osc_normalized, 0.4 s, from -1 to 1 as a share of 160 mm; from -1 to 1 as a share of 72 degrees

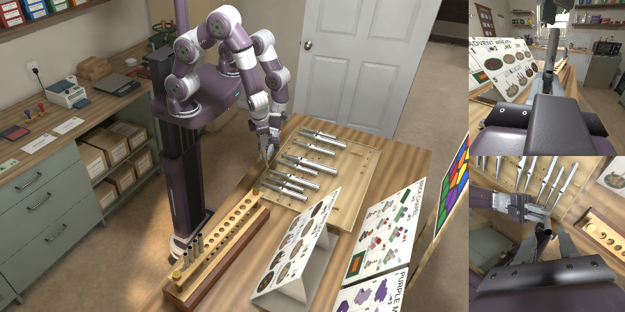R 362 -97 332, -2 32 -95, 61 -75 -26, 43. L 358 -54 212, 27 -96 9, -95 -28 -14, 18. Base. Camera 810 -1109 1147, -38 67 -63, 87 49 0

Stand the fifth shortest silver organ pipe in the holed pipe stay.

[-0.019, 0.030, -0.156, 0.009, -0.003, 0.000, 0.09, 0.000, 0.000, 0.000, 0.000, 0.000, 0.000, 0.77, 0.000, 0.000, 0.000]
